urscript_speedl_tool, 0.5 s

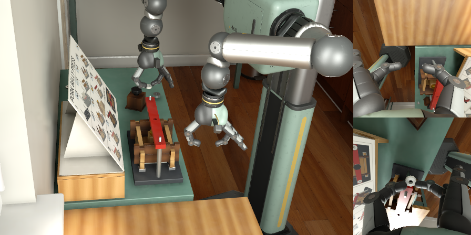R -45 893 1559, 0 100 0, 86 0 50, 16, tips 0 -20 129, 23 89 140, 0 13 131, -23 79 145. L 141 855 1166, 0 100 0, -100 0 -7, 41, tips 0 30 129, 23 -102 129, 0 -29 131, -23 -100 131. Base. Camera 1078, 3 55 84, 100 -6 0

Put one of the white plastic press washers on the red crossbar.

speedl(in_tool([-0.091, -0.039, -0.019, -0.01, 0.01, -0.07]), a=5) # right
rq_move(254) # right
set_thumb([0.000, 0.000, 0.000]) # right
set_index([0.000, 0.000, 0.000]) # right
set_middle([0.000, 0.000, 0.000]) # right
set_ring([0.000, 0.000, 0.000]) # right
speedl(in_tool([0.002, -0.001, 0.001, 0.00, 0.00, 0.00]), a=5) # left
rq_move(171) # left
set_thumb([0.000, 0.000, 0.000]) # left
set_index([0.000, 0.000, 0.000]) # left
set_middle([0.000, 0.000, 0.000]) # left
set_ring([0.000, 0.000, 0.000]) # left
set_base([0.000, 0.000, 0.000])
